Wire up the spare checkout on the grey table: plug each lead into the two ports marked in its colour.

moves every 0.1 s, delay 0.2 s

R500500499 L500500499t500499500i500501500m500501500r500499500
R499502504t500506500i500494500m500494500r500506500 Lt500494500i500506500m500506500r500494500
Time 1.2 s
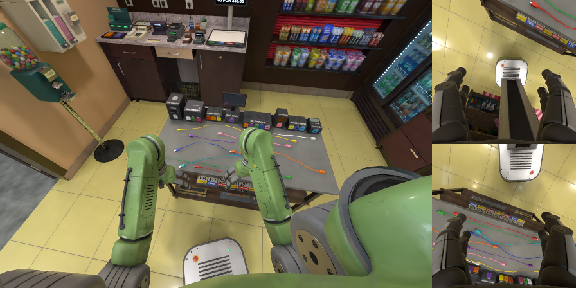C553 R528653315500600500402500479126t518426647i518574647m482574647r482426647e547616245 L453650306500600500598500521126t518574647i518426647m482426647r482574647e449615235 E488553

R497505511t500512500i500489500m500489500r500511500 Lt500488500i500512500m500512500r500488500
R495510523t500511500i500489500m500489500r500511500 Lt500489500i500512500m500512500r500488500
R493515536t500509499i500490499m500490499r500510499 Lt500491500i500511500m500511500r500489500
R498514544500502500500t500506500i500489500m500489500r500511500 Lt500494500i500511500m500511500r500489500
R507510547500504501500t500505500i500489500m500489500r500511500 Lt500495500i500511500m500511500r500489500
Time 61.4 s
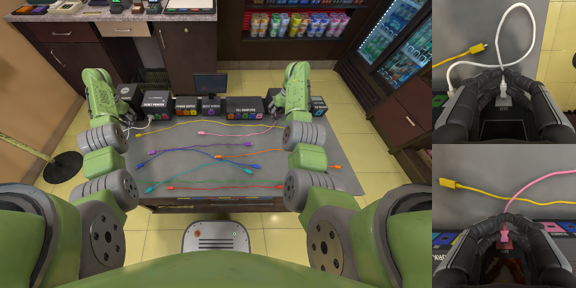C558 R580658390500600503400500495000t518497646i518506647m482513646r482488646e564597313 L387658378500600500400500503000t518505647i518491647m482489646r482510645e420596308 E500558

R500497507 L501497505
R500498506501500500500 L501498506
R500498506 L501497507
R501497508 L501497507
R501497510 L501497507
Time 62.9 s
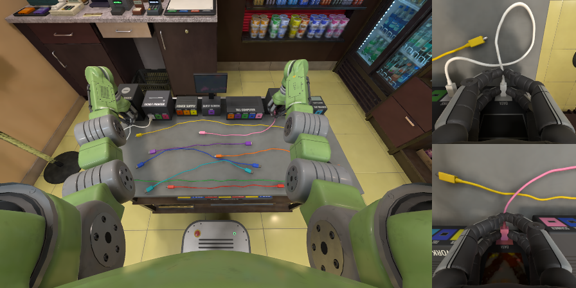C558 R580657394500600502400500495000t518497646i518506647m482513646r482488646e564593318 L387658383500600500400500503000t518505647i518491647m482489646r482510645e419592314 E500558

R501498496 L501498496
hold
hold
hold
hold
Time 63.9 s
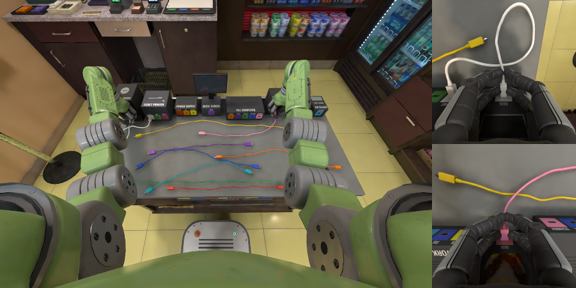C558 R580657392500600503400500495000t518495646i518506646m482514646r482488646e564596314 L387658380500600500400500503000t518507647i518491646m482489646r482511646e419594310 E500558

R500496496m500507500r500492501 L501495496t500511501i500488502m500491501
R500495493i500505501m500503500r500497501 L501493494t500503500i500495500m500496500r500504500
R499492490 L501491491500499500500t500499500i500499500m500499500r500500501
R494488484500497500500i500499500m500499500r500501500 L504488486500496500500i500501500m500501500r500499500
R487486480500493500500 L508485482500491500500
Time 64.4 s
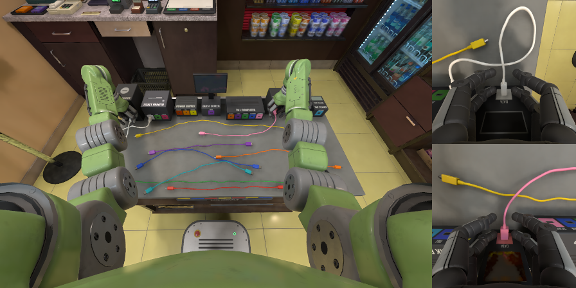C558 R580656390500600503400500495025t518480646i518521647m482521647r482479647e564596312 L387656379500600500400500503027t518522646i518479646m482478646r482522647e419594308 E500558

R476488479499488500500 L513488482500486500500
R466491481499485500500 L516492484499482500500
R460494484498482500500 L517496485499481499500
R459496488498481500500 L517497485499480499500
R459497490499481500500 L517498485499480499500
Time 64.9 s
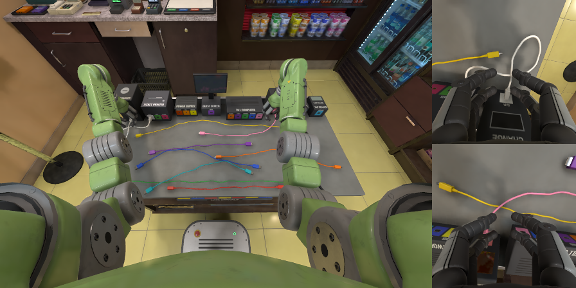C558 R568650382500600503403501478024t518480646i518520647m482520647r482480647e559601305 L392650372500600500402500481025t518521646i518479647m482479647r482521647e423599302 E500558

R459497491499481500500e489502497 L517497485499480500500e510504489
R460497492499481500500 L517497485499480500500
R460498494499481500500 L517497484500480500500
R459500495499482500500 L517499485500481499500
R459500495499482500500 L516499486499481499500
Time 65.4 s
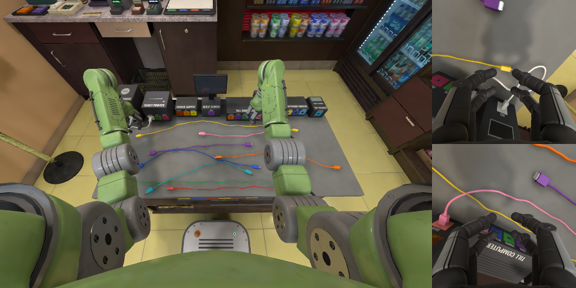C558 R547650377500600501416501446024t518480646i518520647m482520647r482480647e549603301 L401650364500600500415500447025t518521646i518480647m482479647r482521647e429604295 E500558

R459500493500481500500 L516500486499480499500
R460501492500481500500 L516500485499480500500
R459502490500481500500 L516500485500480500500
R459503490499482500500 L516500486500481499500
R459504490499482500500 L516502486499481499500
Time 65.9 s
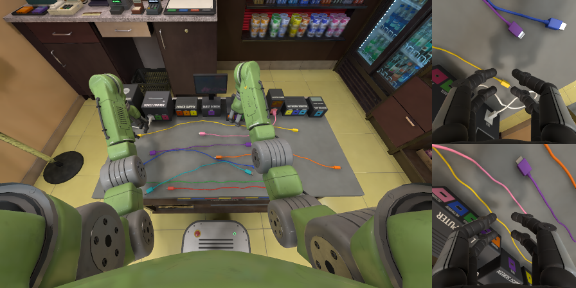C558 R526650375501600500439500421024t518480646i518520647m482520647r482480647e540603300 L409650357501600500439500421025t518521646i518480647m482479647r482521647e433610288 E500558

R459504490500481500500 L516502486499480499500
R458505490500481500500 L516503486499480500500
R458505490500482500500 L515503487500480500500
R459505490500482500500 L515503487500481500500
R462504491500483500500 L515504486500481499500
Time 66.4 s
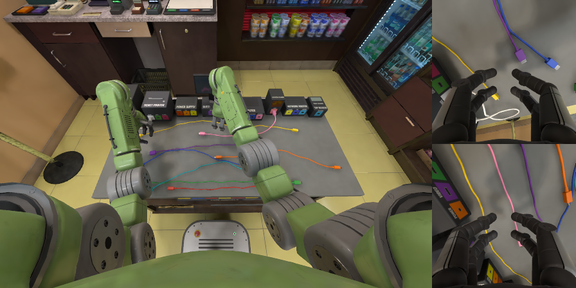C558 R504653370502600499468500405024t518480646i518520647m482520647r482480647e530602298 L417652350501600500470500404025t518521646i518480647m482479647r482521647e438614281 E500558

R471503492500487500500 L515504486500480499500
R482502495500492500500 L514504486500480499500
R491501497500495500500 L514503487499481500500
L513503487499482500500
R500499499 L510503490500486500500
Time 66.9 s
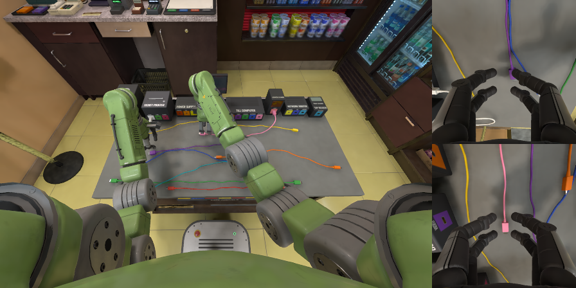C558 R488655367503600499491499400024t518480646i518520647m482520647r482480647e521601298 L425654344502600501506501400025t518521646i518480647m482479647r482521647e442619274 E500558

R500499499 L507502493500491499500
L504500496500495499500
L502499498
L501500499500499500500
hold
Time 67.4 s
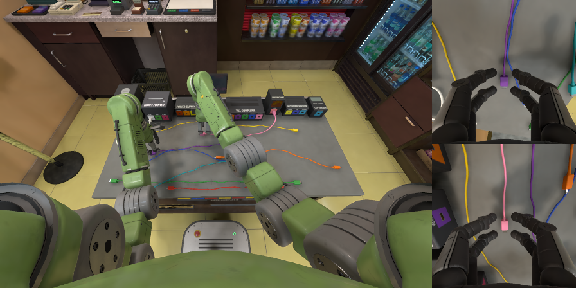C558 R487655367503600499493500400024t518480646i518520647m482520647r482480647e520601299 L428655340503600501525500403025t518521646i518480647m482479647r482521647e444621270 E500558

L501499499
hold
hold
hold
R501507498 L500506498501500496500
R500515498 L499513498502500492500e495508497
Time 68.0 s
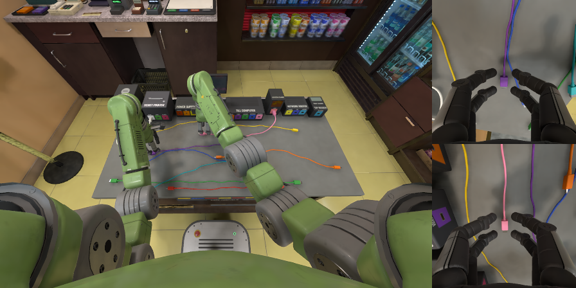C558 R487655367503600499493500400024t518480646i518520647m482520647r482480647e520601299 L428655340503600501525500403025t518521646i518480647m482479647r482521647e444621270 E500558

R500522498e500505500 L498519498502500492500e495510495
R500521499e500499500 L499520498502500494500e497510495
R501517498 L500515499502500496500e498509497
R501510499501500501500 L500510499
L501504499
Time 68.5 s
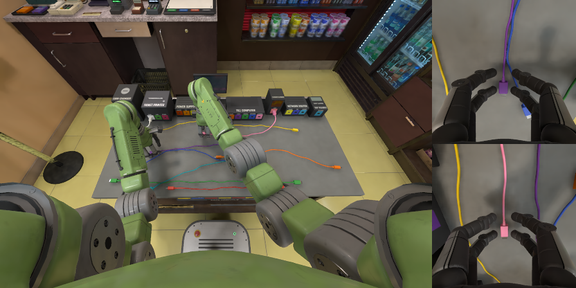C558 R487663367503600499492499400024t518480646i518520647m482520647r482480647e521602298 L428662340513599503525500403025t518521646i518480647m482479647r482521647e442624268 E500558

hold
R501501499
hold
Rt500502500i500497500m500497500r500503500 L501501499499500501500t500498500i500503500m500502500r500498500
R501500499500500502500t500504500i500495500m500495500r500505500 L502502499498500508500t500495500i500505500m500505500r500496500
R501499499500499503500t500504500i500495500 L503502500496500514500i500505500
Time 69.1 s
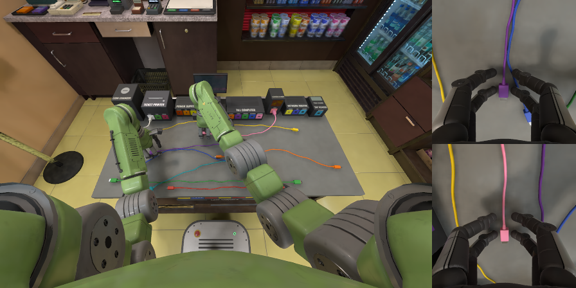C558 R487665367502600500492500400024t518480646i518520647m482520647r482480647e521603298 L428664340514599504525500403025t518521646i518480647m482479646r482520646e442625268 E500558

R502499499500499503500t500504500i500495500m500495500r500505500 L503501499497500512500t500495500i500505500m500504500r500496500
Rt500504500i500495500m500495500r500505500 L502500499498500506500t500495500i500505500m500505500r500496500
Rt500504500i500495500m500495500r500505500 L501500499i500505500m500505500r500496500
Rt500504500i500495500m500500499r500500499 L500500500500500501500t500495500i500505500m500499500r500501500
Rt500504500i500495500m500500499r500500499 Lt500495500i500505500m500499500
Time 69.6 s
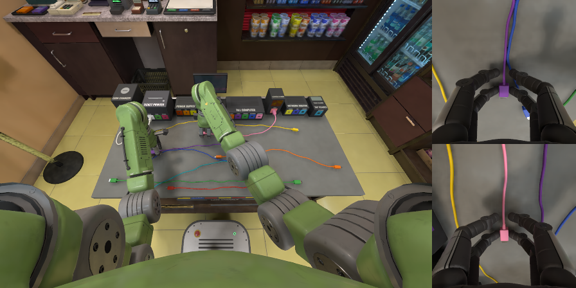C558 R487665367498600500493500400012t518486646i518514647m482515647r482485647e522604297 L428664340500600500525500403013t518515647i518486647m482484647r482517647e444625268 E500558

R500500499t500504500i500495500m500500499 Lt500495500i500505500
Rt500504500i500495500 Lt500499500i500505500
Rt500504500i500495500 L501501499t500501500i500506500
Rt500505500i500494500 Li500506500
Rt500506499i500493499 Lt500499500i500504499m500502499r500499500
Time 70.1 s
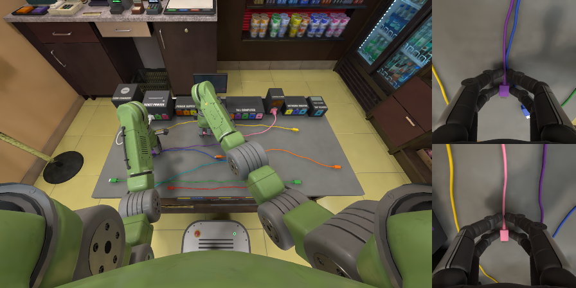C558 R487665367498600500493500400001t518491647i518508647m482516647r482485647e522604297 L428664340499600500525500403002t518511647i518492647m482483647r482518647e444624268 E500558

Rt500505499i500492499 Lt500488495i500517490m500519492r500482493
Rt500514493i500479489m500482493r500518493 Lt500476487i500532477m500534481r500467482
Rt500526485i500464476m500466482r500534482 Lt500469480i500541466m500542471r500457472
Rt500534476i500454462m500457470r500543470 Li500540467m500541472
Rm500458471r500542471
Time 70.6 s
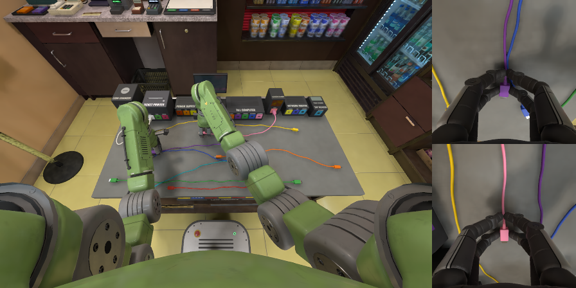C558 R487664367499600500493500400000t518492648i518507649m482514646r482486646e522604298 L428665340499600500525500403000t518509646i518497646m482487646r482516646e444625268 E500558

Ri500458465
Rt500532478i500458466 Lt500472482i500538468
Lt500489494i500522485
Lt500510502i500492500
hold
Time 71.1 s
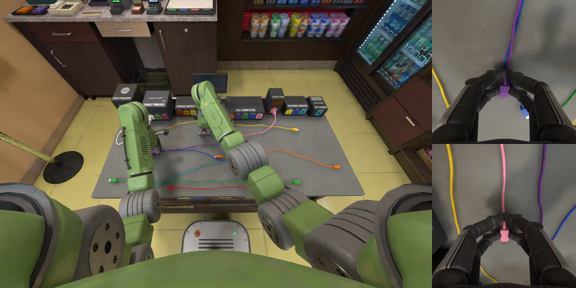C558 R487664367499600500493500400000t518494647i518504647m482513646r482488646e522604297 L428665340499600500525500403000t518508645i518498646m482487645r482515645e445625268 E500558

Li500491501
Li500489502
Lt500503500i500491501
Lt501504500
hold
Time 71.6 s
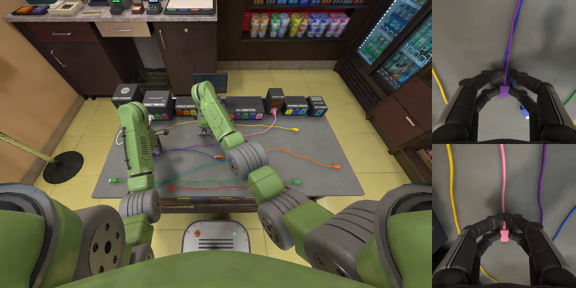C558 R487664367499600500493500400000t518494647i518504647m482513646r482488646e522604297 L428665340499600500525500403011t518516647i518489646m482487645r482515645e445625268 E500558

Lt501500500i500498500
Lt500499500
Lt499498500
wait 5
L500500500
hold
hold
Lt501501500
L501499499
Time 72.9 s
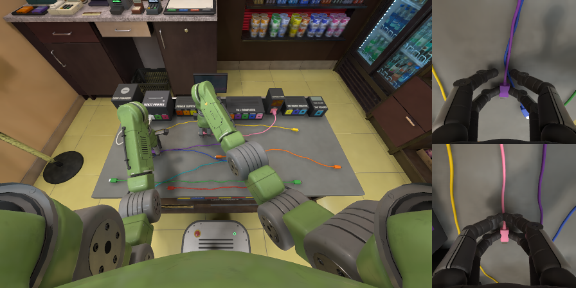C558 R487664367499600500493500400000t518494647i518504647m482513646r482488646e522604297 L428665340499600500525500403019t518518646i518482646m482487645r482515645e444625268 E500558

R502496499500501500500 L502495500i500499501
R504492499500502500500 L504490501500502500500
R510485500500505500500e504505500 L510482504500507500500e502483504
R517482500500508500500e503507501 L518478507500511500500t499500500i500501500e504477506
R523482500500512500500 L524481510500515501500
R527486500500514500500 L527487513500518501500
R530490500500515500500 L528492514500519500500
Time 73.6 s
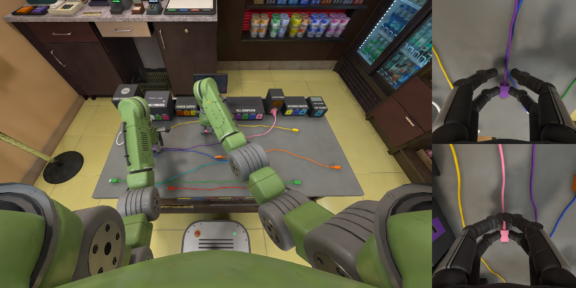C558 R491661367499600500486500401000t518494647i518504647m482513646r482488646e524607297 L432660342499600500517500401021t519518647i518481647m482487645r482515645e446620269 E500558

R531493501500516500500 L528494514500519499500
R532496501500517500500 L528497513501519499500
R531496500500517500500 L528497513501519500500
R530498500500517500500 L527497513500519500500
R530498501500517500500 L527498514500519500500
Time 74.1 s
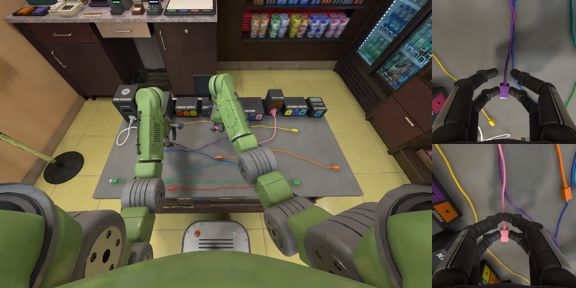C558 R505656367498600501460500408000t518494647i518504647m482513646r482488646e531609295 L445656349499600500483500401020t518518647i518482647m482487645r482515645e449616275 E500558

R531499501499516500500 L526499514501519500500
R531499501499516500500 L526499514501519499500
R530499501500516499500 L527499513500519499500
R529499501500517499500 L526498513500519500500
R530500501500517500500 L526499514501519500500
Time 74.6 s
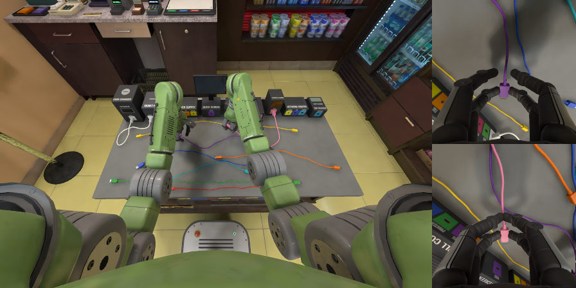C558 R521656368498600501434499425000t518494647i518504647m482513646r482488646e538611294 L459656357499600501451500413020t518518647i518482647m482487645r482515645e454614282 E500558

R530500501500517500500 L525499514501519500500
R529500501500516500500 L525499514500519500500
R528499501500516499500 L525499515500519499500
R529499502500516499500 L525499515501519499500
R529499502500517500500 L524499514501519500500
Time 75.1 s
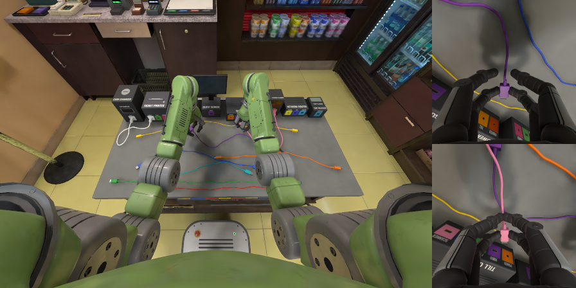C558 R536656369499600501415500448000t518494647i518504647m482513646r482488646e544613294 L472656365498600500424499435020t518518647i518482647m482487645r482515645e459610290 E500558

R529500502500517500500 L525499514501519500500
R527501502500517500500 L524499515501519499500
R524503505500516499500e510496506 L523500516501519499500e506496510
R519504507500515499500 L522501516500519500500
R513505507500513500500e503499506 L517504516500519500500e511481519
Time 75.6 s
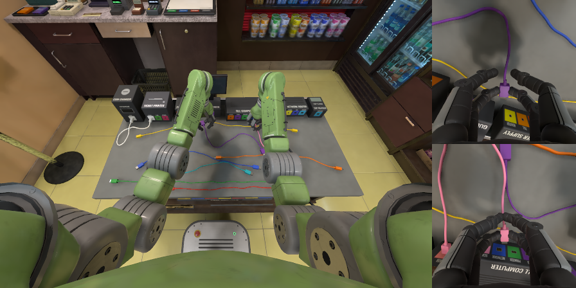C558 R551656371499600501403499475000t518493647i518504647m482513646r482488646e550613295 L486656373499600501407500464020t518518647i518482647m482487645r482515645e465605299 E500558

R508505507500511500500 L511506516500518500500
R503504505500507500500 L505507512501513499500
R500502503501504500500 L501505507501508499500
R500500501501502500500 L498502502501504499500
R499500500 L498500500501502500500
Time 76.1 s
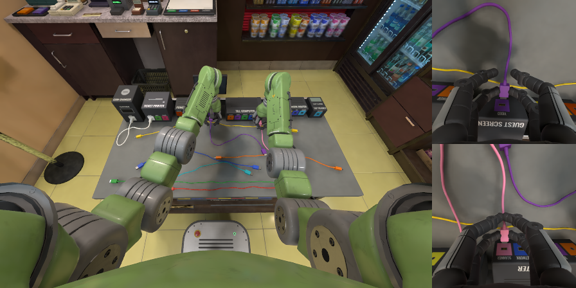C558 R557659374500600501400500497000t518493647i518504647m482513646r482488646e552612298 L493659381499600501400499495020t518518647i518482647m482487645r482515645e470598307 E500558

L499500499
hold
hold
L499499499
L499499499
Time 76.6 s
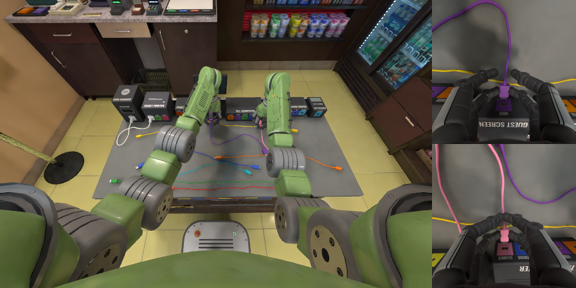C558 R558660375500600501400500499000t518493647i518504647m482513646r482488646e553613299 L493660382500600501400500499020t518518647i518482647m482487645r482515645e470599307 E500558

hold
hold
hold
hold
R499499499 L498499498
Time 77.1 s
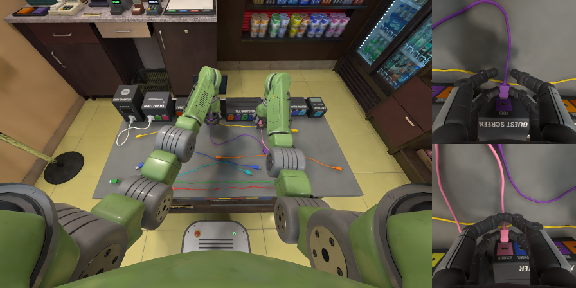C558 R558660375500600501400500499000t518493647i518504647m482513646r482488646e553613299 L493660383500600501400500499020t518518647i518482647m482487645r482515645e470598308 E500558

hold
hold
hold
R499499499500501500500
R500499501499500500500 L500499500499499500500
R500498503498499500500 L500499503499496500500
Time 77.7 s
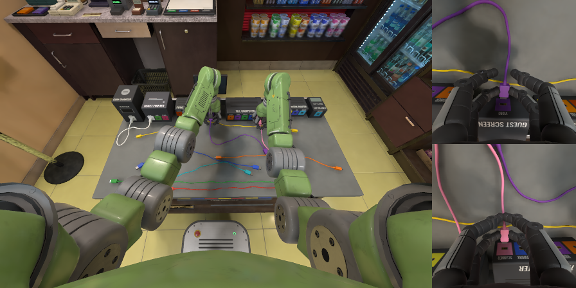C558 R557660375500600501400500499000t518493647i518504647m482513646r482488646e552613299 L493660382500600501400500499020t518518647i518482647m482487645r482515645e470599307 E500558

R500498506497498500500 L501499505499495501500
R500499506 L500499506499496501500
R499498506 L500498505
R499499504 L499498504
R499498503 L499499503
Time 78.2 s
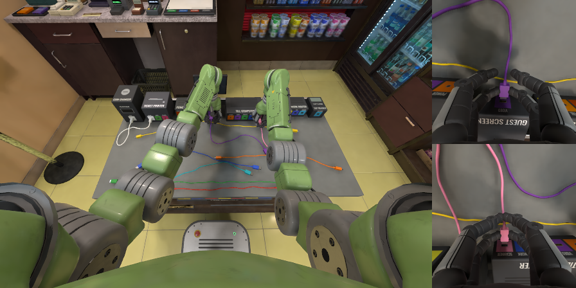C558 R558660378499600498400499497000t518493647i518504647m482513646r482488646e553609302 L493660385499600499400499493020t518518647i518482647m482487645r482515645e471596311 E500558

R500499503 L499498503
R500498504 L499499503
R500498504 L499498504
R500498505 L499499504
R500498506 L499498505
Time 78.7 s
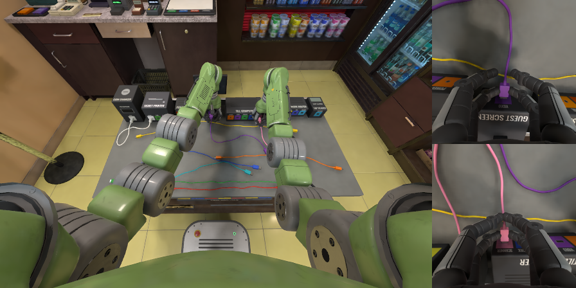C558 R558660381499600498400499497000t518493647i518504647m482513646r482488646e553608305 L494660388499600499400499493020t518518647i518482647m482487645r482515645e472593314 E500558

R499497507 L499498506
R499497508 L499498508
R500497508 L498498508
R500497508 L498497507
R500496509 L499497508
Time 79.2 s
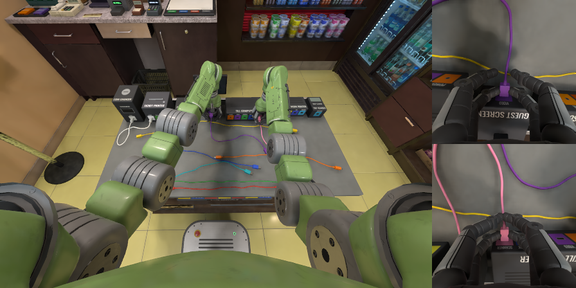C558 R557660383499600497400499497000t518493647i518504647m482513646r482488646e553606308 L494659390499600499400499493020t518518647i518482647m482487645r482515646e472590317 E500558

R500496511 L499496510
R500496512 L499496511e500494504
Le499498503
hold
hold
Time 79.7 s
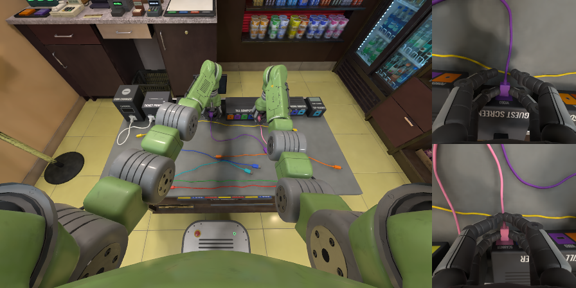C558 R557659385499600497400499498000t518493647i518504647m482513646r482488646e553604312 L494659392499600498400499493020t518518647i518482647m482487645r482515646e472586321 E500558

hold
R500496507 L499497506
R500497502 L499498502
R500498499 L499498499
R499499496 L499499496
R499499496 L499499496
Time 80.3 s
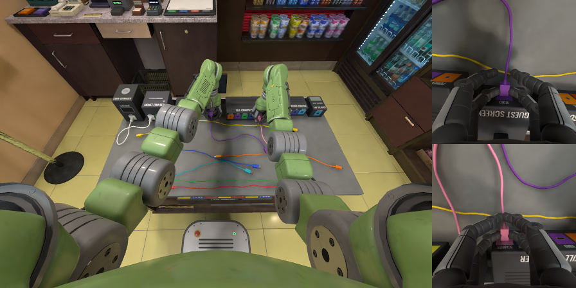C558 R557658383499600497400499497000t518493647i518504647m482513646r482488646e553605310 L494658391499600498400499493020t518518647i518482647m482487645r482515646e472588319 E500558

hold
L499498497
hold
Rt501532478i500459466m500459472r500540472 Lm500532481r500467482
R499499499t501523485i500469478m500467481r500531481 L499498499m500512495r500488495
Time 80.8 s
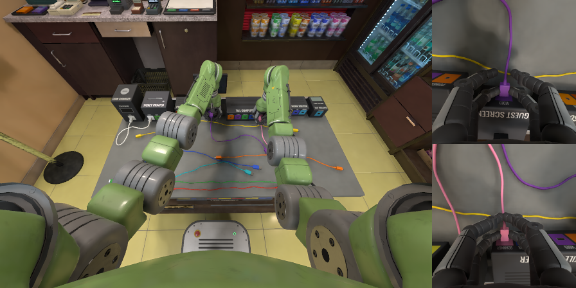C558 R558658381499600498400499497000t518493647i518504647m482513646r482488646e553607305 L494658388499600499400499493020t518518647i518482647m482487645r482515646e472591314 E500558

R499498501t501504495i500493494m500487495r500511495 L499498501i500499500m500500501r500500501
Rt501490499i500512499m500503500r500496500 L499498500t500502500i500498500m500499500r500501500
R500498500t500488500i500516501m500506501r500494501 L499498499t500503500i500497500m500499500r500501500
R500497498t500489501i500518501r500494500 L499498497t500502500m500499499
R500496497t500495500i500509501m500504500 L499496496r500500499
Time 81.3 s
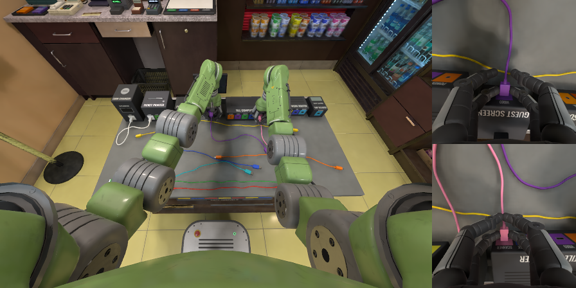C558 R557658382499600498400499497000t519491645i518505645m482514646r482486646e553606307 L494658389499600499400499493021t518519647i518481647m482485646r482518647e472590315 E500558

R500494496t500499500i500502500m500501500r500499500 L499494494
R500491494 L500491491
R499487489500503500500 L499486483500503500500i500499500m500499500r500501500
R498485484500506500500 L498483473500506500500m500496501
R498487480500511500500 L498486461499511500500r500502501
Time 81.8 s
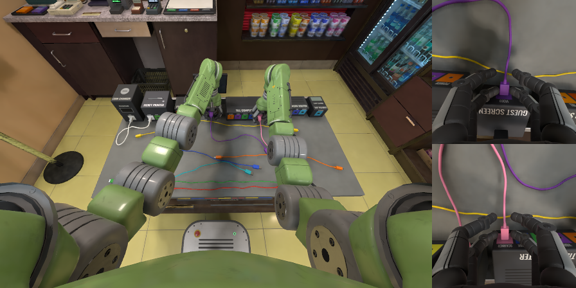C558 R558656380499600498400499497022t518481646i518519646m482519647r482481646e553606305 L494656387499600500400499493026t518521647i518479647m482484645r482518646e472592313 E500558

R497491477500515500500 L498491452499515499500i500500499
R497497477499517499500 L497498448499517500500m500498500
R497500479499516499500 L497502450498516500500r500501500
R497502485500513500500 L498504460498513500500m500499500
R498502490500509500500 L498504473498509500500
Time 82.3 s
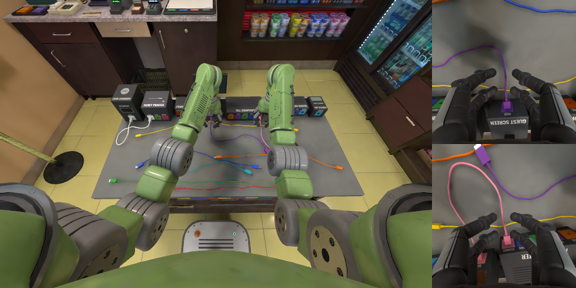C558 R557651371499600499402500518021t518481646i518519646m482519647r482481646e552609298 L493650368500600500401500513026t518521647i518479646m482481646r482520647e468601296 E500558

R499501495 L499503486498505501500i500501500
L499501495499502500500
hold
L499500499
hold
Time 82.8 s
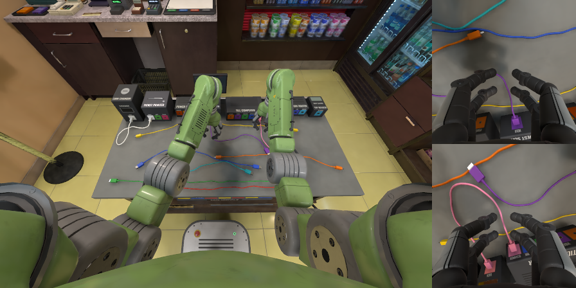C558 R556652367499600499405500531021t518481646i518519646m482519647r482481646e552612294 L492652356500600499404500527026t518521647i518479646m482480646r482520646e466604286 E500558

B500493500
B501481500
B501467500
B501456500
B501448500
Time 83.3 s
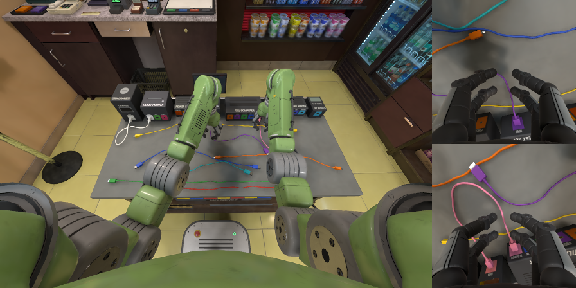C558 R557652367500600499405501531021t518481646i518519646m482519647r482481646e554612294 L493652356500600498404501527025t518521647i518480646m482480646r482520646e468604286 E500558

B502443500
B502443500
B502447501
B501454501
B501464500
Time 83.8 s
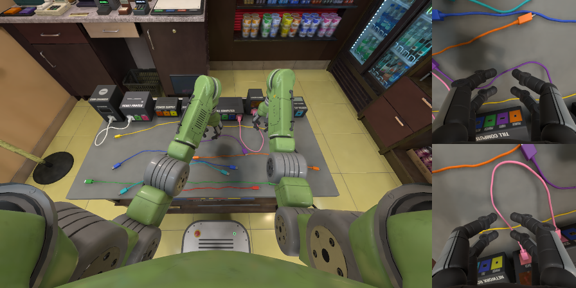C558 R556652367499600499405500531021t518481646i518519646m482519647r482481646e551612294 L492652356500600498404500527025t518521647i518480646m482480646r482520646e465604286 E500558

B501476500
hold
hold
hold
hold
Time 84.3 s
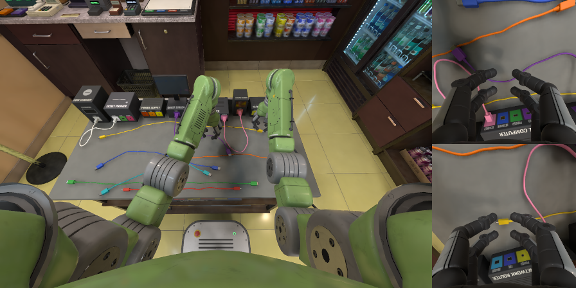C558 R555652367499600499405499531021t518481646i518519646m482519647r482481646e549612294 L491652356499600498404500527025t518521647i518480646m482480646r482520646e463604286 E500558

hold
L504499499
hold
hold
hold
